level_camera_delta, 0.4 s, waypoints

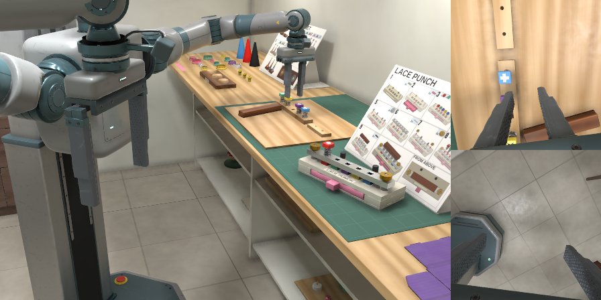R -162 310 635, 0 100 0, -35 0 -94, 128. L 247 469 1639, 0 100 -1, -92 0 -39, 40. Base. Camera 1382, 0 39 92, 100 0 0

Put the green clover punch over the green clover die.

R500500500 L486523677501510500500 B500500500
